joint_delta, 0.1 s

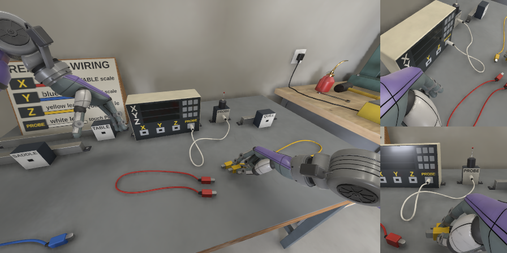R joints 101 67 -77 128 -117 38 -115, 475 -84 38, -8 57 -81, 97 24 7, 0, tips 19 54 121, 22 77 128, 5 40 64, -10 37 58. L joints 131 76 -76 101 116 -90 28, 439 286 174, -49 -36 -79, -87 25 42, 96, tips 15 12 123, 21 -106 124, 4 -106 125, -13 -107 122. Torso joints 301. Base. Camera 205 16 379, 80 15 -58, 19 -98 0

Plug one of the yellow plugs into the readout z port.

R534455522514477634627500t504518490i498480497m500500500r500500500 B500500500
